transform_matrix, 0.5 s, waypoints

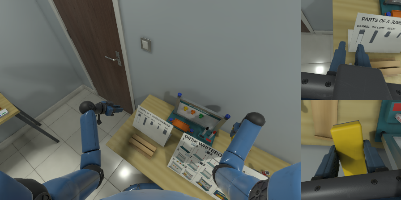R 428 -544 186, 4 -15 -99, 40 91 -12, 47. L 587 203 257, 46 -54 -70, -70 -71 9, 22. Base. Head 0 52. Camera 106 0 957, 62 0 -78, 0 -100 0
right matrix: -0.917 0.396 0.043 0.428 0.386 0.911 -0.147 -0.544 -0.098 -0.118 -0.988 0.186; gripper: 0.047
left matrix: 0.543 -0.701 0.463 0.587 -0.452 -0.708 -0.542 0.203 0.708 0.085 -0.701 0.257; gripper: 0.022
base: 0.000 0.000 0.000
head: -0.001 0.900

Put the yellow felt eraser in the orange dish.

right matrix: -0.983 -0.179 -0.050 0.412 -0.160 0.952 -0.262 -0.434 0.095 -0.250 -0.964 0.229; gripper: 0.045
head: 0.000 0.902
